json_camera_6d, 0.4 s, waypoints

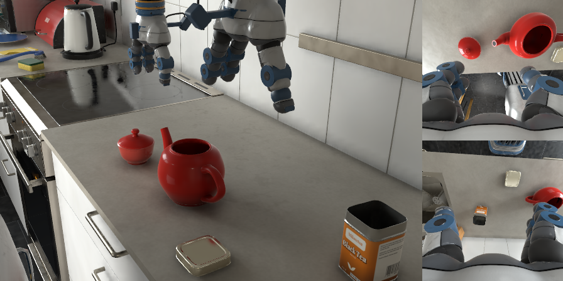R 48 -76 630, 0 92 40, -52 -34 78, 115, tips 0 -72 116, 15 70 117, -15 70 117. L -123 -152 1040, 0 92 40, 52 34 -78, 83, tips 0 54 116, 15 -51 117, -15 -51 117. Camera 528, 0 -92 -40
{"right": {"position": [0.048, -0.076, 0.630], "rotation": [-0.853, 0.206, -0.480, -0.522, -0.342, 0.781], "gripper": 0.115, "thumb": [0.000, -0.072, 0.116], "index": [0.015, 0.070, 0.117], "middle": [-0.015, 0.070, 0.117]}, "left": {"position": [-0.123, -0.152, 1.040], "rotation": [0.853, -0.205, 0.481, 0.522, 0.341, -0.781], "gripper": 0.083, "thumb": [0.000, 0.054, 0.116], "index": [0.015, -0.051, 0.117], "middle": [-0.015, -0.051, 0.117]}}

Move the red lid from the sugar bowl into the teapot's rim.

{"right": {"position": [0.048, -0.076, 0.630], "rotation": [-0.853, 0.206, -0.480, -0.522, -0.342, 0.781], "gripper": 0.115, "thumb": [0.000, -0.072, 0.116], "index": [0.015, 0.070, 0.117], "middle": [-0.015, 0.070, 0.117]}, "left": {"position": [-0.156, -0.119, 1.096], "rotation": [0.853, -0.206, 0.480, 0.522, 0.342, -0.781], "gripper": 0.063, "thumb": [0.000, 0.046, 0.116], "index": [0.015, -0.044, 0.117], "middle": [-0.015, -0.044, 0.117]}}
